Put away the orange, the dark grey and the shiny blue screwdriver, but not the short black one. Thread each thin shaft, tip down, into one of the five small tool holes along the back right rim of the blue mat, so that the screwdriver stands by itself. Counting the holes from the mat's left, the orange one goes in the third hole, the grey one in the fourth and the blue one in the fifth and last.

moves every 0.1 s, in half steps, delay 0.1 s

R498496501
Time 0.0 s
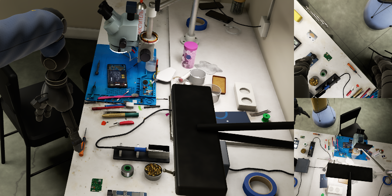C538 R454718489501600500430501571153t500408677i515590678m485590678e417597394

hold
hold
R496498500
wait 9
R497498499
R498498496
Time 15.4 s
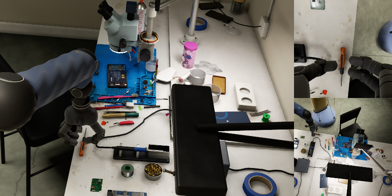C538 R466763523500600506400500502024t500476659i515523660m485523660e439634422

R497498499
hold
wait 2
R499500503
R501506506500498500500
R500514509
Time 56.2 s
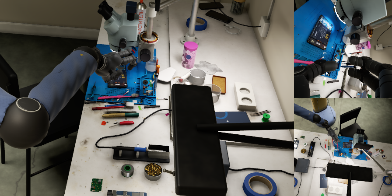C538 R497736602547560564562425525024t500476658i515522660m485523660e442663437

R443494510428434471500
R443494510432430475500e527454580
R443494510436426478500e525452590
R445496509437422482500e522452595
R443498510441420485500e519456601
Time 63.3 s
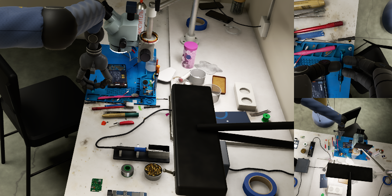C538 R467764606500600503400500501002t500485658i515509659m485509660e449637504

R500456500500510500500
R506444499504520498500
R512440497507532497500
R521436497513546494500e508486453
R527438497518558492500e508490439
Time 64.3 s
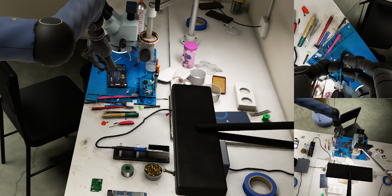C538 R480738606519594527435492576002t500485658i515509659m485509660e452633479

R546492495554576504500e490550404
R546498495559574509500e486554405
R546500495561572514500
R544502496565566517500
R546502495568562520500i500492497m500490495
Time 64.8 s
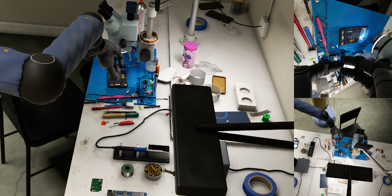C538 R493737605539577551496446584002t500485658i515509659m485509660e449644456

R548502494571558523500e475560430
R546500495573554527500e476558441
R545500498577548529500e476564456
R546502495579544530500e476568467
R544504496580538532500e478568479
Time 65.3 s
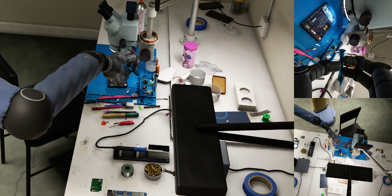C538 R506737605553550568546415527002t500485658i515509660m485508660e444659441

R540504497580532532500e480574494
R534510502575524530500e480580509
R527514506568516525500e482582523
R522520510558512518500e482580534
R517526514547508512500e484576542
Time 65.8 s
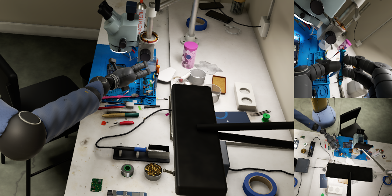C538 R517739605561519577568436463002t500484658i515509660m485508660e439676439

R514526516533504505500e487566545
R510526517521502502500e490552542
R508526518511500500500e494540540
R508522518505500498500
R507520516
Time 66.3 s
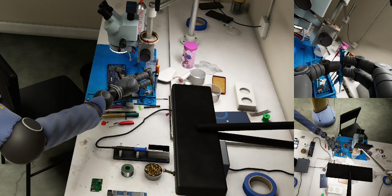C538 R521746609562505579569450449002t500484658i515509660m485508660e436689448

R508518512
R504512509
R501504506
hold
R498496501
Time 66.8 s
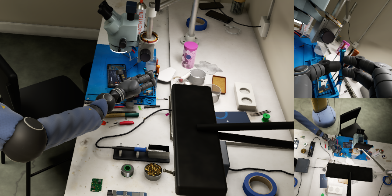C538 R523750612562504578569449448002t500484658i515509660m485508660e435693453

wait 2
R497502503
R499506507
R498508510
R498506510501502502500
R501506506
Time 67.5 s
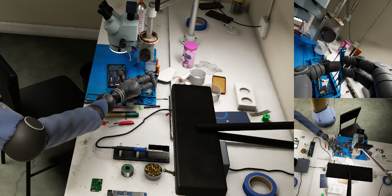C538 R523752614562504578569450448002t500484658i515509660m485508660e435695455

R505504502
R507502501
R503502503
R501500502
hold
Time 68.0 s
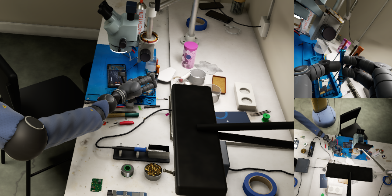C538 R525753615562504578569450447002t500485658i515509660m485508660e435696457

hold
R496500500
R492500501499498498500
R492498501
R492496501
R495496502
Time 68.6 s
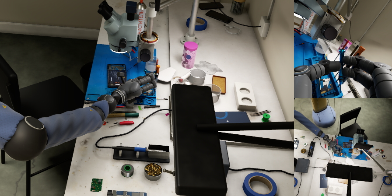C538 R524754615562504578569449448002t500485658i515508660m485509660e435696457

R496496502503500501500
R497494499504500505500e501500506
R501494497508500508500e500502504
R508492492513500514500
R510492489516500521500
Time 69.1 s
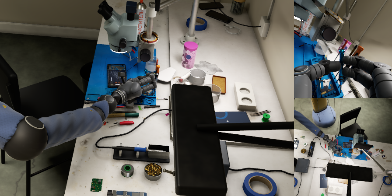C538 R524753614562504579571454446002t500484658i515508660m485509660e435696457

R513492485518500525500t500512492
R513494485519500524500
R515496485519500524500e497504497
R515498485518500525500e497506499
R516500486518500525500e495508498
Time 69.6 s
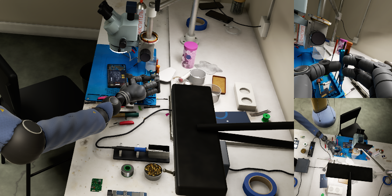C538 R529752611561504579578480441002t500484658i515508660m485509660e434697454

R513500485517500523500
R511502486513500518500
R507500490509502511500
R502496495505502507500
hold
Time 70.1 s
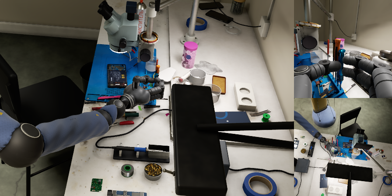C538 R532753608561504579579500439002t500484658i515508660m485509660e433698453

R497494499500500500500
hold
hold
hold
hold
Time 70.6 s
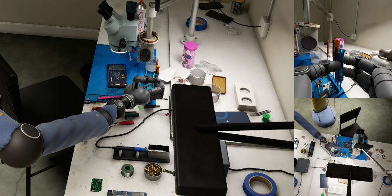C538 R532753608561505579579500439002t500484658i515508660m485509660e433699453

hold
hold
hold
hold
R498498501
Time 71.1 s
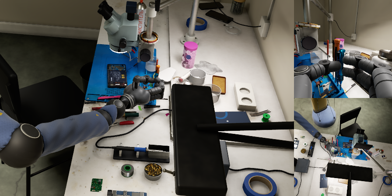C538 R532753608561505579579500439002t500484658i515508660m485509660e433699453

R498500501
R497502499
R497504499
hold
R496504500
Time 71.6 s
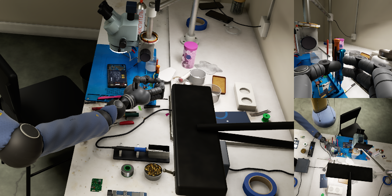C538 R532753608561504579579500439002t500484658i515508660m485508660e432699453

R496504500
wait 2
R496504500
R495504498
hold
R494504496
hold
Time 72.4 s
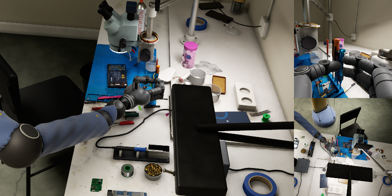C538 R532753608561504579579500439002t500484658i515508660m485508660e432699453

hold
Ri500494497
R496504500
R496502500
R496500500
R496496500
R496494502
R496492502
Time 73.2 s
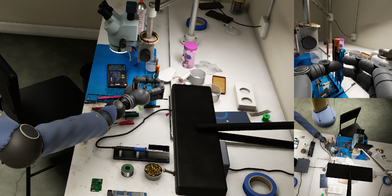C538 R532753607561505579579500439002t500484658i515508660m485509661e432699452

R496492502
hold
hold
hold
R497494499503500501500
R499496498
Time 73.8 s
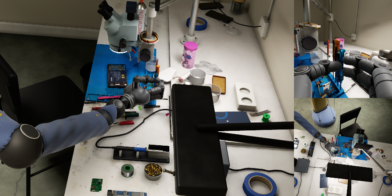C538 R532753608561505579579500439002t500485658i515508660m485509661e432699452

R498496496503500503500e491518504
R498496496e487524501
R498500496
hold
R497502499
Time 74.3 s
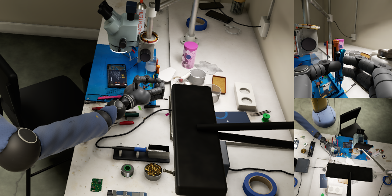C538 R532753607561504579579502439002t500485658i515508660m485509661e431702452

R497502499
R497502499
hold
hold
R496498500500500500500
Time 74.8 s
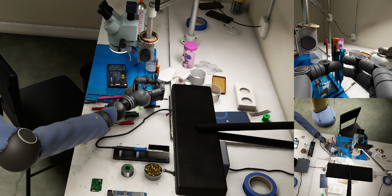C538 R532754607561504579579503439002t500484658i515509660m485508661e430702452

hold
hold
R498496501t500509494i500495498m500492495
Rt500503498i500498499m500497498
Rt500499500i500501500m500501500
Rt500498500i500502500m500502500
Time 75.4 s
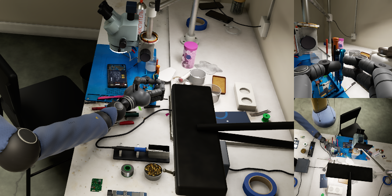C538 R532754607561504579579503439002t500484658i515509660m485509661e430703452

Rt500497500i500503500m500504500
Rt500495500i500505500m500505500
Rt500491500i500512500m500512500
Rt500495500
hold
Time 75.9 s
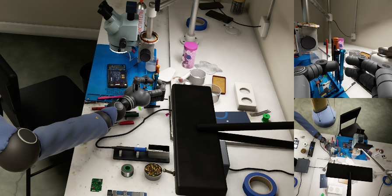C538 R532754607561504579579503439019t500477658i515517660m485517661e430702452

hold
hold
hold
R496496500
R494496496
R491494491
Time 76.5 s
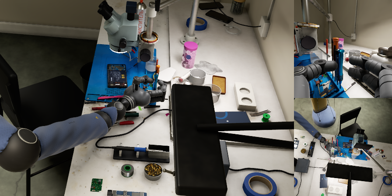C538 R532754607561504579579503439024t500476658i515522660m485522661e430702452

R482484479
R475476469
R470466461
R465462461e500474450
R465460461e499470448
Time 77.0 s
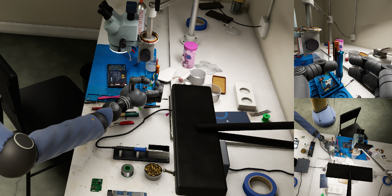C538 R528750601561504579579503439024t500476658i515522660m485522661e430700444

R468458462e499470452
R470460463e498472455
R472462466502498499500e497474460
R479474477
R487484486
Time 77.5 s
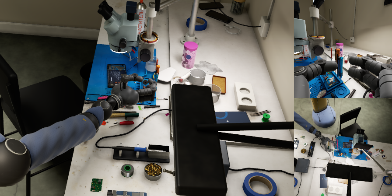C538 R520741591561504579579503439024t500476658i515522660m485522661e430691430

R491492495
hold
hold
hold
hold
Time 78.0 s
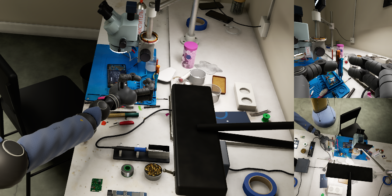C538 R519739589560503580580503439024t500476658i515522660m485522661e429689428

hold
hold
hold
hold
hold
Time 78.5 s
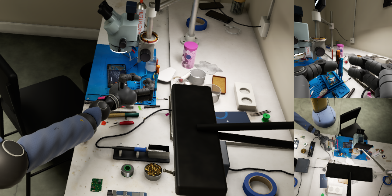C538 R519739589560503580580503439024t500476658i515522660m485522661e429689428

done
